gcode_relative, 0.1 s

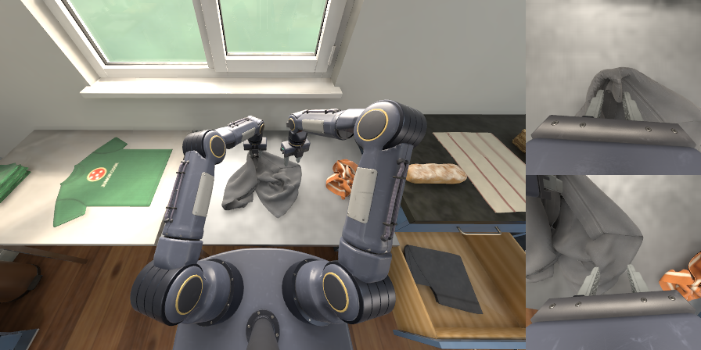R 554 -134 487, 0 0 -100, 34 -94 0, 50. L 671 37 399, 14 0 -99, 0 -100 0, 34. Base. Head 0 55. Camera 47 -1 1110, 57 0 -82, 0 -100 0

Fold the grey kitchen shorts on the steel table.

T1 G91 G1 X1.1 Y0.7 Z0.1 A0.0 B0.1 C-3.5 S50.0
T2 G91 G1 X-0.8 Y-0.4 Z18.0
